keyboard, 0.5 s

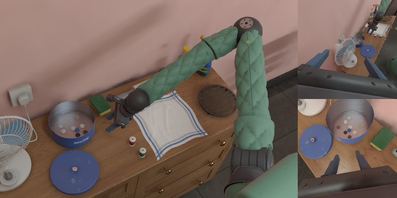R 1 1353 884, -50 87 1, 1 0 100, 50. L -380 948 492, 17 57 80, 77 43 -47, 110. Camera 1476, 10 79 60, 99 -12 0

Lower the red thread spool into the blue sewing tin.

R> d33 f2 s8 q1 l1 L> w1
